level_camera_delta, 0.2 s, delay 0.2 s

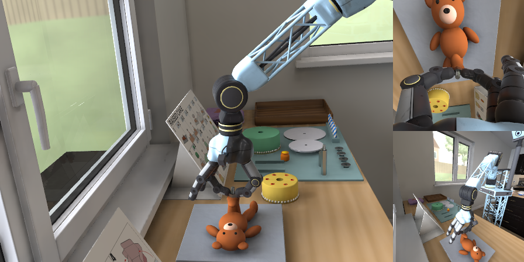R 51 515 1005, -4 100 1, -93 -4 36, 12, tips 0 -21 158, 30 102 173, 0 15 160, -30 99 174. Camera 1398, -3 31 95, 100 9 0

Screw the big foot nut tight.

R502500501500587500488t500514492i500493503m500478486r500495502
